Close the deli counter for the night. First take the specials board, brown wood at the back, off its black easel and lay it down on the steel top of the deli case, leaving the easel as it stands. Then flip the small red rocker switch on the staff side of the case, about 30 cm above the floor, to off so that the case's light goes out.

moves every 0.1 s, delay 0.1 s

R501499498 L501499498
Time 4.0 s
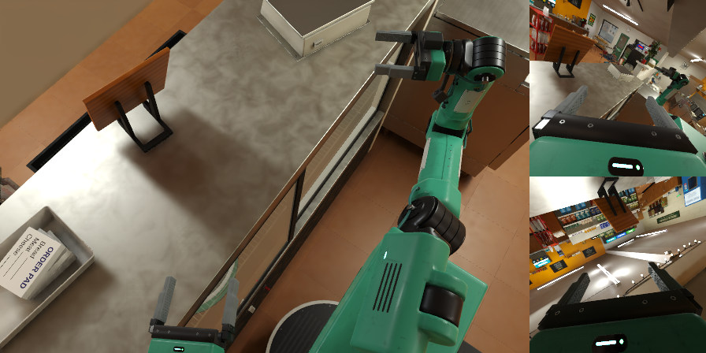C563 R557664405402508517482479404110e630749410 L473675289514510599594469489110e424750211

R501496498 L501497498
R501489498e500490500 L501490498e500492501
R501481498e499483500 L501482498e501484500
R501477498e500478500 L501477498e501479500
R501477498e501478500 L501477498e500479500
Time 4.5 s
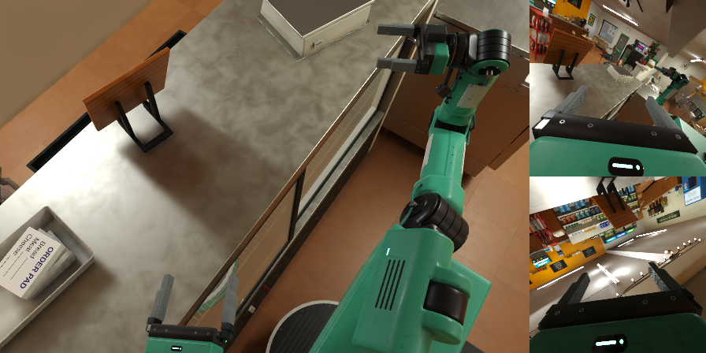C563 R557657405402508517482479404110e631742411 L473668289514510599594469489110e424743211

R501480498e499482499 L500480498e501483500
R501488498e498489499 L500488499e502491500
hold
R500499499
L501499498
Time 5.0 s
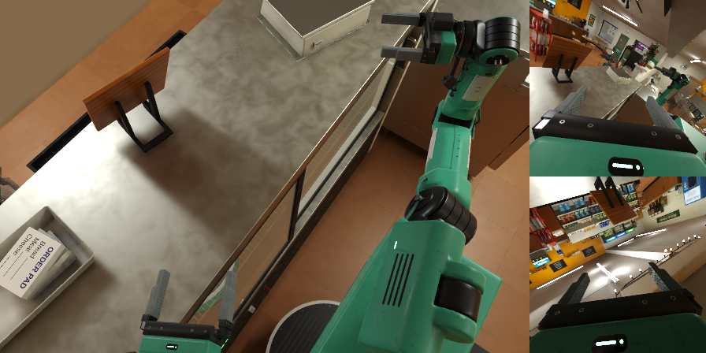C563 R557652405402508517482479404110e630736410 L473663289514510599594469489110e424738211

hold
hold
R491505499503497499500
R478512500507494498500
R466518502509491496500
R458521503511490494500
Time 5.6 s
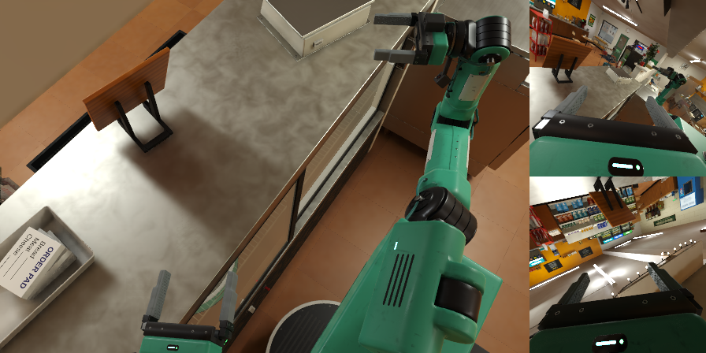C563 R550656406401509511487486402110e629739410 L473663289514510599594469490110e424738211

R454521502512489493500
R453518500513490493500
R455514499512491492500
R458511499511492492500e509460509
R465508499510494493500e506459508
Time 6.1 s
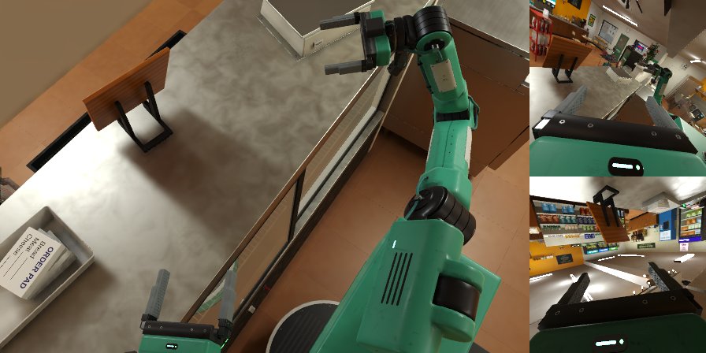C563 R524666409403524496506507400110e632726413 L473663289514510599594469490110e424737211

R471505500508496494500e498466508
R474503500506497495500e483480510
R473502500507497495494e461495513
R465502499509496492500e435504517
R456502498510496489495
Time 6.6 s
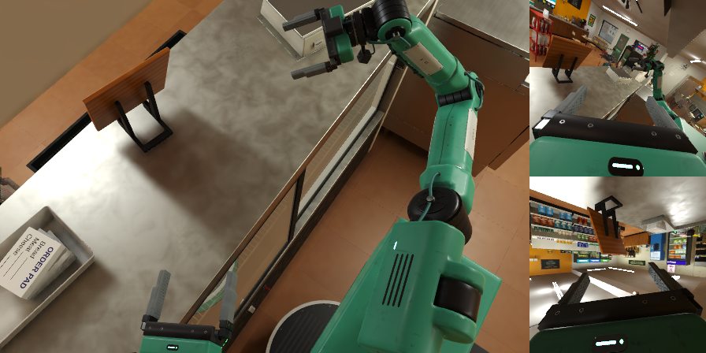C563 R507670410408537492516520403104e616718420 L473662289514510599594469490110e424737211

R450500496511496488500
R450497494512496488495
R453496493512497487500
R455495493512499487495
R455494494512499487500
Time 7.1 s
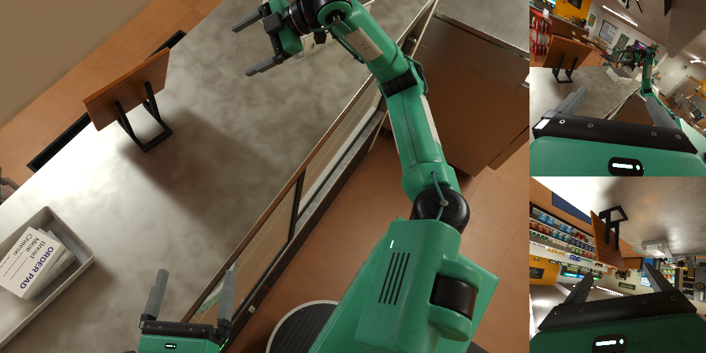C563 R480670409421561495531533411089e579706424 L472663289514510599594469490110e424737211

R455494495512499487495
R455495495512500487500
R457495494512500487494
R459495492511500487500
R460496492511501487495
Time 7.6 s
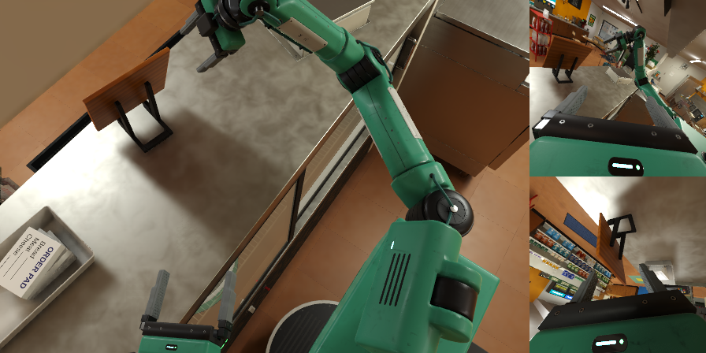C563 R454668408440579509543542420078e550687414 L472663289514510599594469490110e424737211

R461498492512501487500
R462499491512500487500
R462502491511500487500
R465505492511500487500
R474506493509500490500
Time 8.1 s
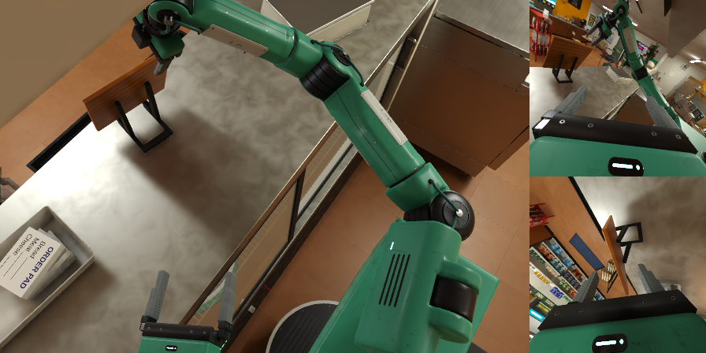C563 R432668404463589526555544429073e527670394 L472663288514510599594469490110e424737211

R484506495506500494497
R494504499503500497497
R501501502501500500497
R504499502500500501497
R503500501
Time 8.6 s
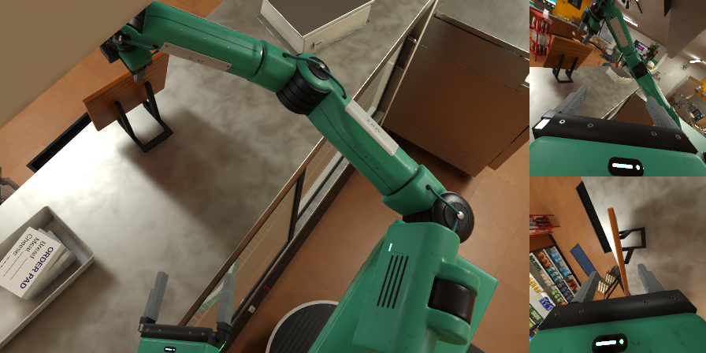C563 R425670402472590533559544432073e522668387 L472663288514510599594469489110e424737211

R501500500499500500497
hold
R502499499500500500500
hold
hold
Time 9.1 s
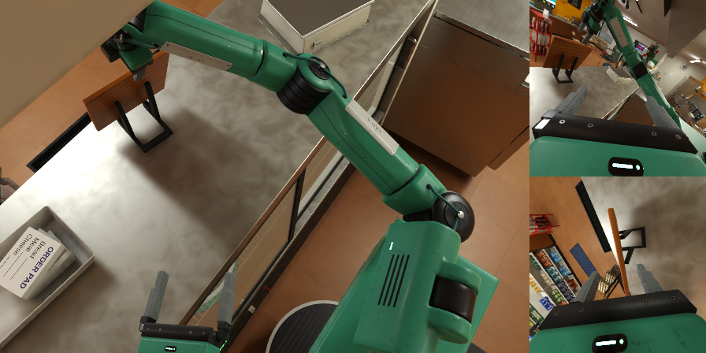C563 R425670402472590533559543432070e521668387 L472663288514510599594469489110e424737211

hold
hold
hold
R503499500
R504499500
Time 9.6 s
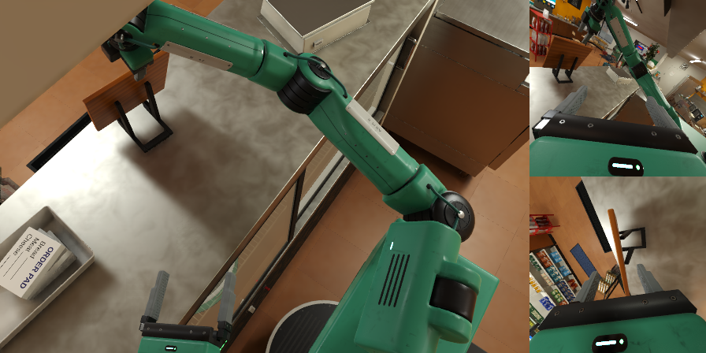C563 R425670402472590533559543432070e522668387 L472663288514510599594469489110e424737211

hold
hold
R499510501500499500489
R494522501500499500476
R492527503
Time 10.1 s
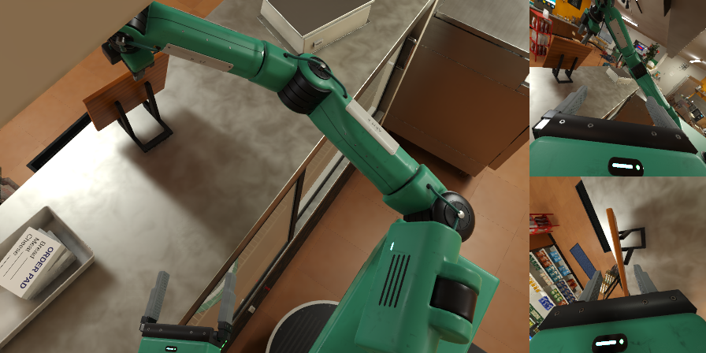C563 R424674402471590533560543433046e521671388 L473663288514510599594469489110e424737211

R492528506500499500489
R493527508
R494525508500500500492
R495520507
R497516506
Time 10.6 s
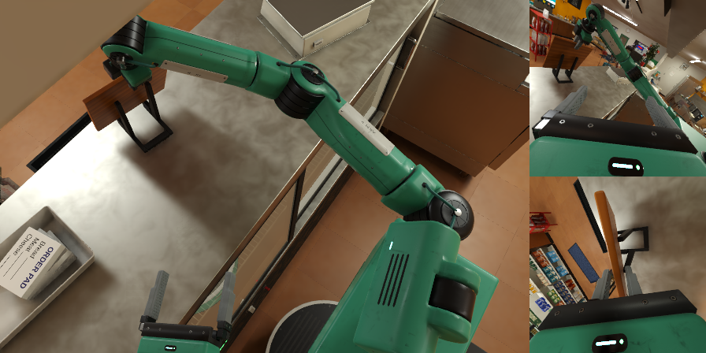C563 R419689407472590532560543433027e520678390 L472663288514510599594469489110e424737211

R499509503
hold
hold
R503499500500500501473
hold
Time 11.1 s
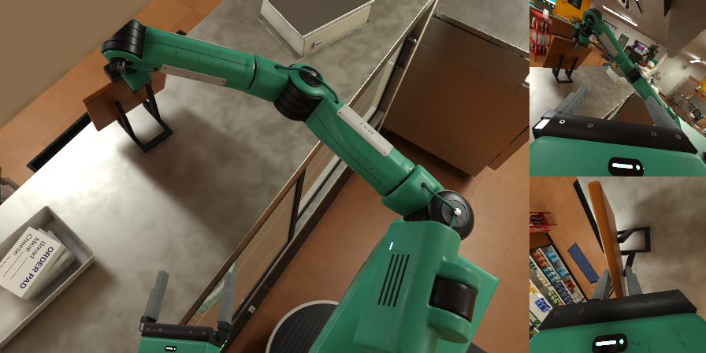C563 R418692407471590533560544433015e520680391 L472663288514510599594469489110e424737211

hold
hold
hold
hold
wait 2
R503497500
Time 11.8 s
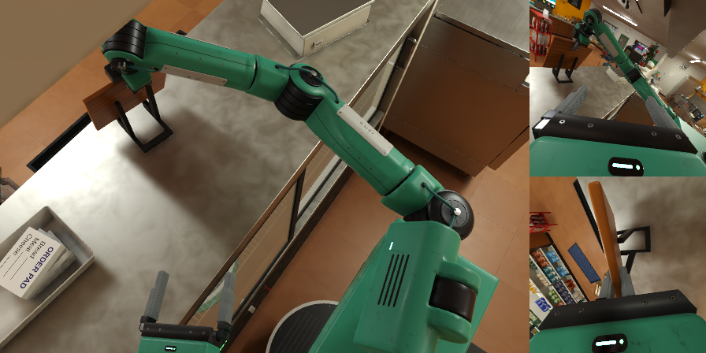C563 R418692407471590532560543433011e520680391 L472663288514510599594469489110e424737211

hold
hold
R503498500500500500500
hold
R503497499
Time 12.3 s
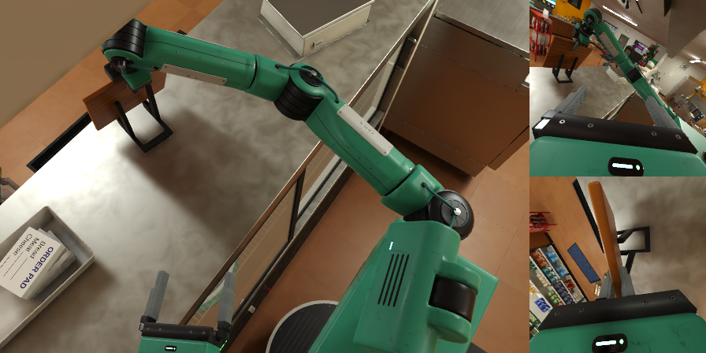C563 R418691407471590532560543433011e520680390 L472663288514510599594469489110e424737211

R504489498
R506479498
R511471504502499504500e503492502
R515471513504499508500
R523482527505499511500
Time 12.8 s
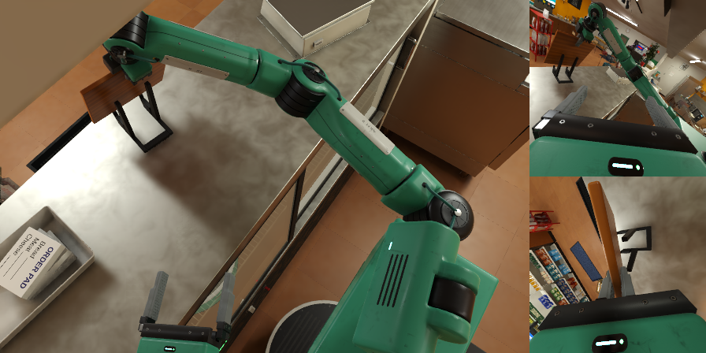C563 R421681409466588535558548435011e523677393 L472663288514509599594469489110e424737210

R529494538505499513500
R531504542505498513500
R531510539505498512500
R531515534505497511500
R532518530505496510500
